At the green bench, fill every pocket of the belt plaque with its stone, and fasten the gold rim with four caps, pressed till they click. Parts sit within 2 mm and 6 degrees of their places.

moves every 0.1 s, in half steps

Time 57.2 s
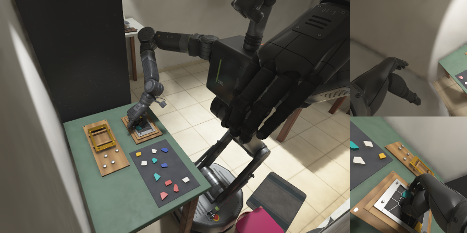C541 R463684443498600499422497438009t518529607i518563608m506545565r490542557l479541552e470604531 L532543311500600500585500552096t515512623i521394624m504394625r487393622l472396602e611539349

Rt500499500i500501500
Rt500498500i500502500
Ri500503500
R500498502m500499503r500500502l500500502
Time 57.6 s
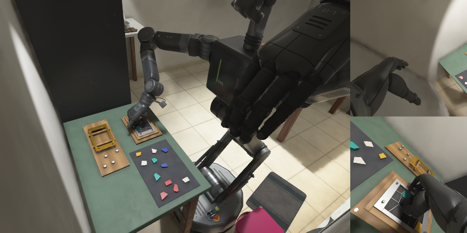C541 R463684443498600499422497438012t518528607i518565608m506545565r490542557l479541552e470604531 L532543311500600500585500552096t515512623i521394624m504394625r487393622l472396602e611539349

R500496502
R500490502
R501480494498498500500i499500500m500500504r500500502l501498503
R504472484498492500500m500500505l500499504
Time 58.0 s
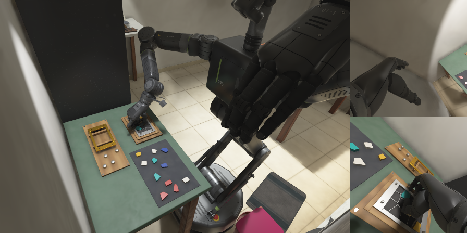C541 R463683443498600498422497437012t518527607i518566608m506544568r490542559l478540554e470604531 L532543311500600500585500552096t515512623i521394624m504394625r487393622l472396602e611539349

R511472462500480500500t499499499i499502499m500500505r500497504l500499504
R518478434500468500500r500498505l500500503
R523484411500456500500m500500502r500498503
R526492397500450500500r500500502
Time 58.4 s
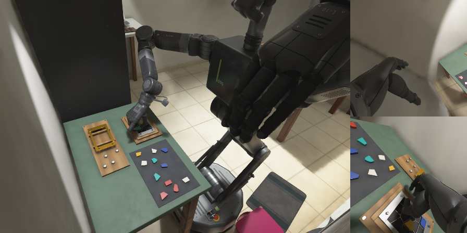C541 R466678431498600498437497422014t517526606i517568607m506544573r490540564l478539559e467601523 L533543311500600500585500552096t515512623i521394624m504394625r487393622l472396602e611539349

R527496393500448500500r500500502e481480407
R528498391498446500500e486472400
R527500393498446500500l500500501e493466389
R529508396498446500500e501470381
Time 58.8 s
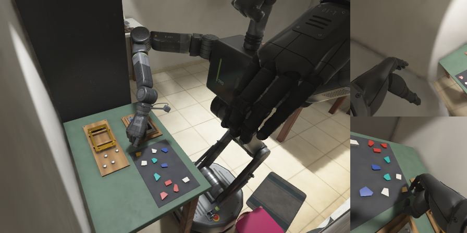C541 R472678408500600497471497404014t517526606i517568607m506544574r490540566l478539559e464595502 L532543310500600500585500552096t515512623i521394624m504394625r487393622l472396602e611539349

R525516409500454500500 Le498502500
R517514426498464501500
R511518453498476501500
R507522481498488500500
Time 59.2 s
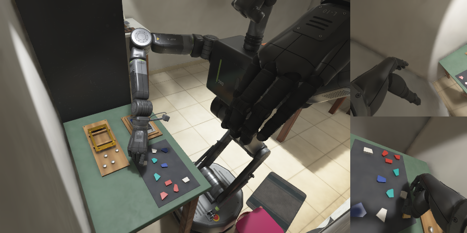C541 R476682392500600497497497400014t517526606i517568607m506544574r490540566l478539560e467591482 L532544310500600500585500552096t515512623i521394624m504394625r487393622l472396602e611539349

R501510496498496500500
R501504504
hold
hold
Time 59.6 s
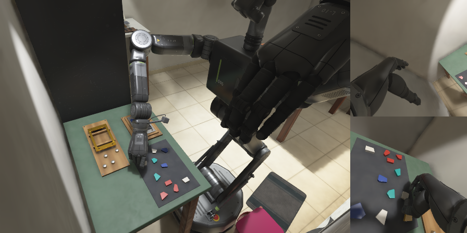C541 R476684392500600497499497400014t517526606i517568607m506544574r490540566l478539560e467592481 L532543311500600500585500552096t515512623i521394624m504394625r487393622l472396602e611539349

hold
R500506500
R500512502500502500500
R500514502
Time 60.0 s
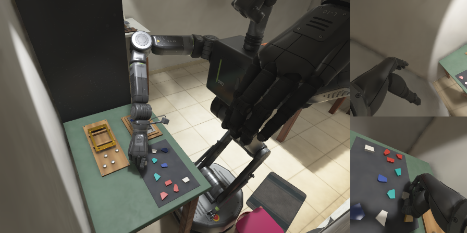C541 R476685391500600497499497400014t517526606i517568607m506544574r490540566l478539560e467593480 L533544310500600500585500552096t515512623i521394624m504394625r487393622l472396602e611539349

R499510504
R501506502
R501502502
hold
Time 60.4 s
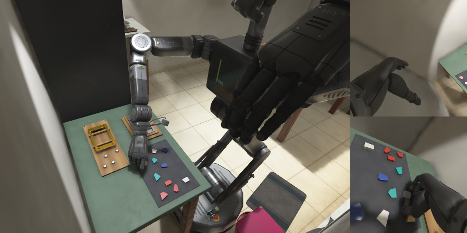C541 R476687391500600497498497400014t517526606i517568607m506544574r490540566l478539560e467595480 L532543310500600500585500552096t515512623i521394624m504394625r487393622l472396602e611539349

hold
Rt500505500i500495500
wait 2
Ri500495500
Rt500498499i500498499r500500499l501500499
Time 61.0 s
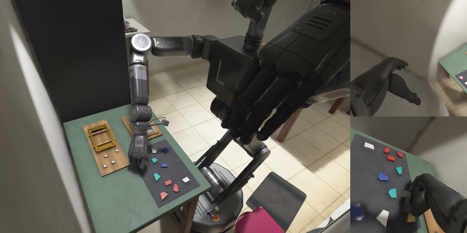C541 R476687391500600497498497400009t517530606i517564608m506544574r490540566l478539560e467595480 L532543310500600500585500552096t515512623i521394624m504394625r487393622l472396602e611539349

Rt501501499i501496498m500500497r500500497l501500498
Rl501500497
Rt501504499m500500497r500500497
Rt500504499i500496499m500500497r500500497l500500497
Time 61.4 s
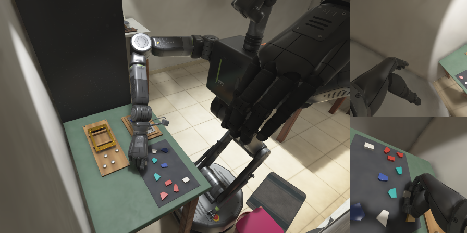C541 R476687391500600497498497400009t518529606i518563607m506544571r490540564l479539557e467595480 L532543310500600500585500552096t515512623i521394624m504394625r487393622l472396602e611539349

Rm500500497r500500497
Rm500500497r500500497l500500498
Rm500500497r500500497l500501498
R501490502
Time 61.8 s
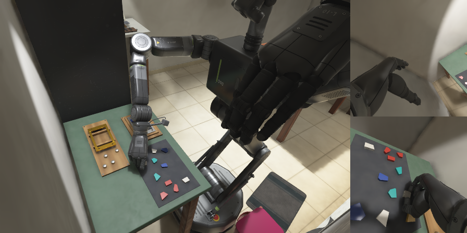C541 R476687391500600497498497400009t518530606i518564608m507544567r490540560l479540554e467595480 L532544310500600500585500552096t515512623i521394624m504394625r487393622l472396602e611539349

R501478504500502500500m500500497r500501498l500501498
R500462508500508500500
R499456514500518500500
R500460527500536500500i501496498m500501499r499502499
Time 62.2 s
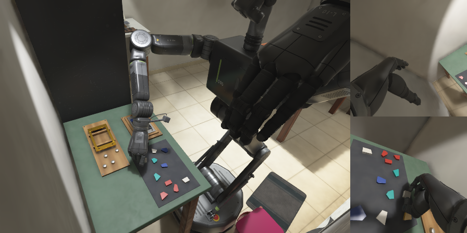C541 R476681392500600497492497400009t518530607i518563608m507544565r491540558l478541553e466592484 L532544310500600500585500552096t515512623i521394624m504394625r487393622l472396602e611539349

R499470539500554500500
R497482547500566500500
R495490548500572500500
R494496550500576500500
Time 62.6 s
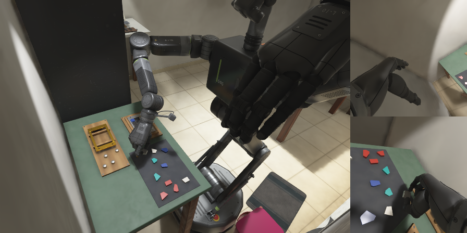C541 R475677401499600498451497413009t518530607i518563608m507545564r490542558l478541553e464599493 L532543310500600500585500552096t515512623i521394624m504394625r487393622l472396602e611539349

R496498551500576502500
R496500551500576500500e503520486
R498500551502574500500e503514478
R498500551502576500500e504518472
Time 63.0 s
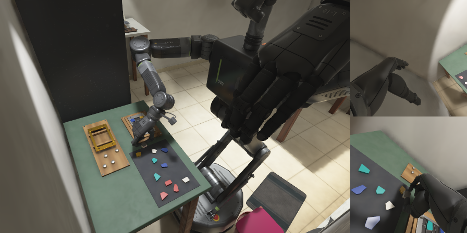C541 R474677411497600498413496451009t518530607i518563608m507545564r490542558l478541553e465604493 L532543310500600500585500552096t515512623i521394624m504394625r487393622l472396602e611539349

R498502551502576500500e504520472
R498500553502576499500
R498500553502576499500
R498502553502576499500e504500472
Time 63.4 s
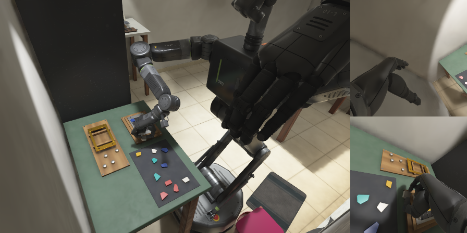C541 R473677421497600499400497503009t518530607i518563608m507545564r490542558l478541553e465608489 L533544310500600500585500552096t515512623i521394624m504394625r487393622l472396602e611539349

R498502551502574499500e504474466
R496500551502576500500e504458466
R496500552502576499500e504456472
R496502552502576499500e503452480
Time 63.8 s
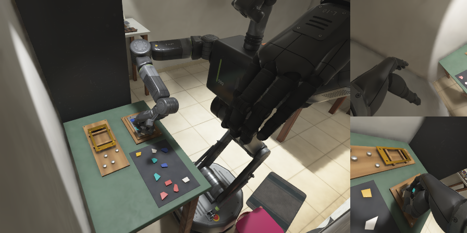C541 R473677431497600501415497553009t518530607i518563608m507545564r490542558l478541553e466601483 L533543310500600500585500552096t515512623i521394624m504394625r487393622l472396602e611539349

R496508551502572499500e504462482
R497514540500560500500e502484492
R497516530500544500500
R499518520500526498500
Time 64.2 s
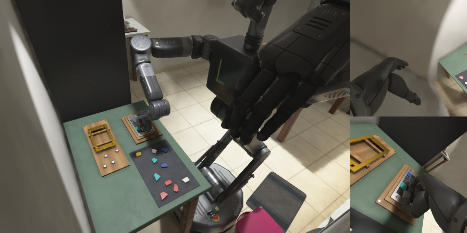C541 R472680439498600503445497583009t518530607i518563608m507545564r490542558l478541553e466598482 L533544310500600500585500552096t515512623i521394624m504394625r487393622l472396602e611539349

R500510508
R501506502500502500500
hold
hold
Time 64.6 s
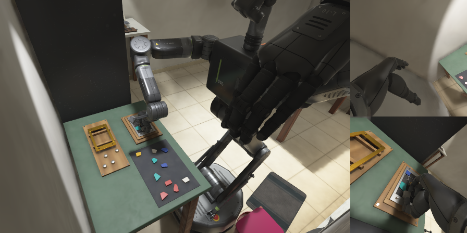C541 R472682440498600503449497586009t518530607i518563608m507545564r490542558l478541553e466599482 L532543310500600500585500552096t515512623i521394624m504394625r487393622l472396602e611539349

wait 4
R499498504
hold
hold
hold
R501498504500502500500
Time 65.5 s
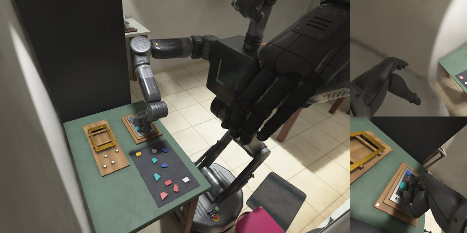C541 R472682440499600503449497586009t518530607i518563608m507545564r490542558l478541553e466599482 L532544310500600500585500552096t515512623i521394624m504394625r487393622l472396602e611539349

R503498507
R503500505500502500500
R501502504
R500504502
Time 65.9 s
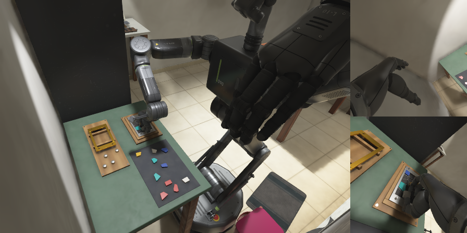C541 R472682441499600503450496587009t518530607i518563608m507545564r490542558l478541553e466599482 L533544310500600500585500552096t515512623i521394624m504394625r487393622l472396602e611539349

R500506502
R501508502
R501508502
R500506502
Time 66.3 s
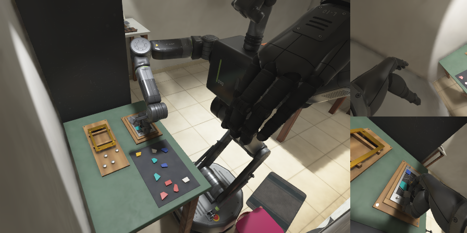C541 R472684441499600503450496587009t518530607i518563608m507545564r490542558l478541553e466601482 L532544310500600500585500552096t515512623i521394624m504394625r487393622l472396602e611539349

R500504502
hold
hold
Rt499502499i500497499
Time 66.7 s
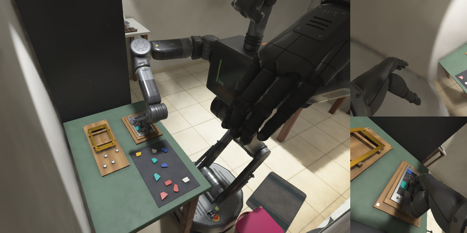C541 R472684441499600503450496587009t518530607i518563608m507545564r490542558l478541553e466601482 L533544310500600500585500552096t515512623i521394624m504394625r487393622l472396602e611539349

Rt500501500i500499500
Rt500499500i500501500
Rt500498500
Rt500497500i500502500
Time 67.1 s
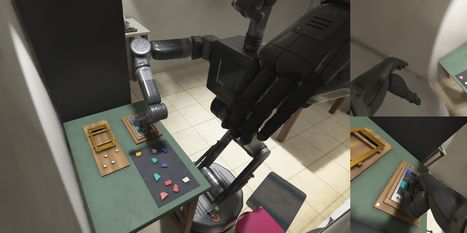C541 R472684441499600503450496587010t517529606i518564608m507545564r490542558l478541553e466601482 L533544310500600500585500552096t515512623i521394624m504394625r487393622l472396602e611539349

Ri500502500
Ri500502500
R501492502
R500484500t500499501
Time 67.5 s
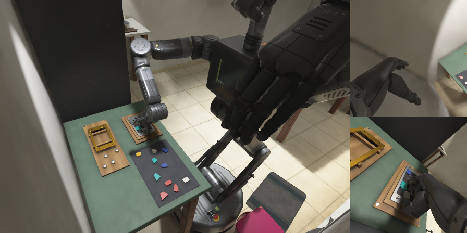C541 R472684441499600503450496587013t517527606i518566608m507545564r490542558l478541553e466601482 L532544310500600500585500552096t515512623i521394624m504394625r487393622l472396602e611539349

R498476489500502500500m500499503r500500502l500500502
R499472471500504500500t500501500i500499500m500499510r500498509l501498507
R497474436500506500500m500500507r500499505l500499504e519472437
R494482404500508500500m500500506e532478407
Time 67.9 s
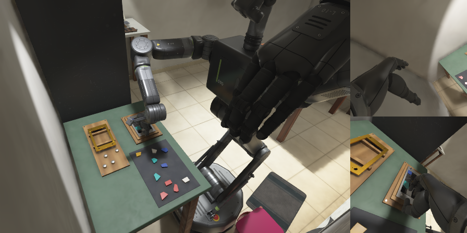C541 R471679431499600503453496588012t517527607i518566608m507544572r490541564l478539558e468597476 L532543311500600500585500552096t515512623i521394624m504394625r487393622l472396602e611539349

R491494381500510500500m500500503r500500502l500500502e543506395
R493508379500510500500t500501500r500500502
R494518396498510501500
R496522423498508501500r500500501e546550437
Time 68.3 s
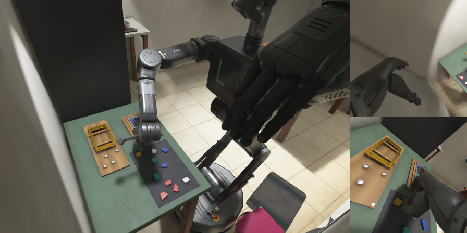C541 R470681408499600504460496591011t518528607i518565608m507543574r490541565l478539559e478601455 L532544310500600500585500552096t515512623i521394624m504394625r487393622l472396602e611539349

R497520460e526550467
R499516487e513536489
R498508501
hold
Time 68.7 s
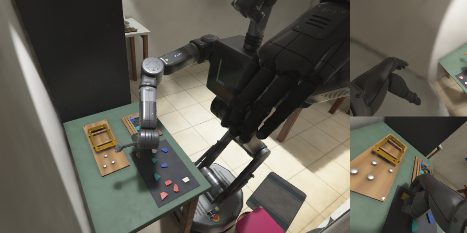C541 R469684404499600503460496592011t517528607i518565608m507543574r490541566l478539560e481608451 L532543310500600500585500552096t515512623i521394624m504394625r487393622l472396602e611539349

hold
hold
hold
R501502502
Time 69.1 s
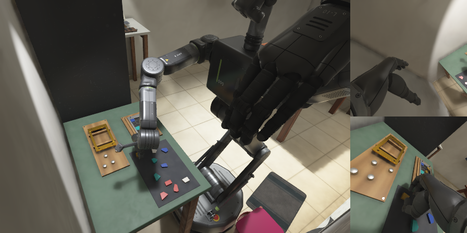C541 R469684404499600503460496592011t517528607i518565608m507543574r490541566l478539560e481608451 L533544310500600500585500552096t515512623i521394624m504394625r487393622l472396602e611539349

R504504501e502514499
R504506499500498500500e504520501
R504506501e502520500
R502506500e504516501
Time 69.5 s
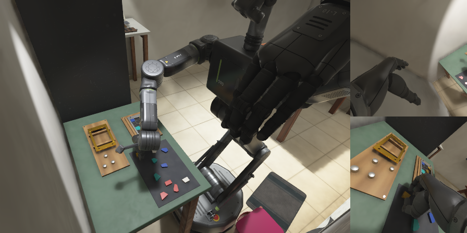C541 R470685404499600503460496591011t517528607i518565608m507543574r490541566l478539560e482611452 L532544310500600500585500552096t515512623i521394624m504394625r487393622l472396602e611539349

R501510502e504518501
R500506502e504516501
R501506502e502516500
Re502510500
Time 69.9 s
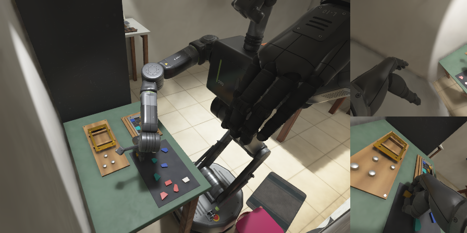C541 R470687404499600504459496591011t517528607i518565608m507543574r490541566l478539560e482615452 L532544310500600500585500552096t515512623i521394624m504394625r487393622l472396602e611539349

hold
hold
hold
Rt500505500i500495500
hold
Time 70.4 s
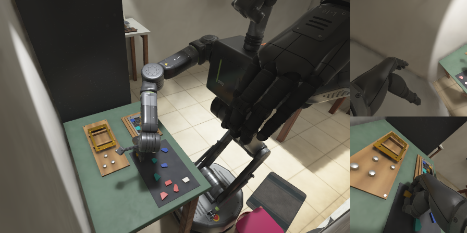C541 R470687404499600503459496591008t517530607i518563608m507543574r490541566l478539560e482615452 L532544310500600500585500552096t515512623i521394624m504394625r487393622l472396602e611539349

Ri500495500
Ri501495500
Rt500498499i500498499
Rt500501498i501496498m500500498r500500498l501500498
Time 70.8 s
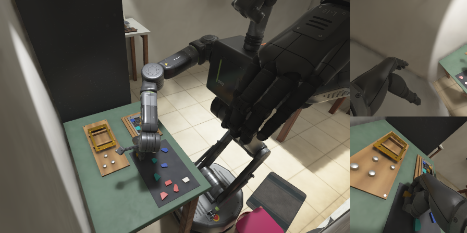C541 R470687404499600503459496591006t517531607i518560608m507543574r490541566l478539560e482615452 L532543310500600500585500552096t515512623i521394624m504394625r487393622l472396602e611539349

Rm500500497r500500497
Rt501505498i501496498m500500497l501500497
Rm500500497r500500497
Rt500503498m500500497r500500497l501500497
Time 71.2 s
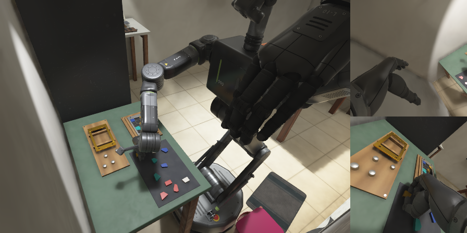C541 R470687404499600503459496591005t518532607i518560608m507543571r490540562l479539557e482615452 L532544310500600500585500552096t515512623i521394624m504394625r487393622l472396602e611539349

Rm500500497
Rm500500497r500500497l500500498
R499488504
R499476504m500500497r500501498l500501498
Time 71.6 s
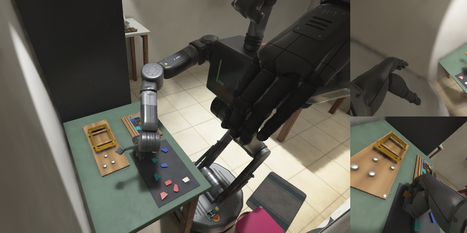C541 R470686404499600503459496591005t518532606i518560608m507543567r490540559l479539554e482615452 L532544310500600500585500552096t515512623i521394624m504394625r487393622l472396602e611539349

R500462508500492500500
R501456515500482500500e480458516
R498460526500464500500m500501499r500501499l500501499e471434526
R495468538500448500500e469422538
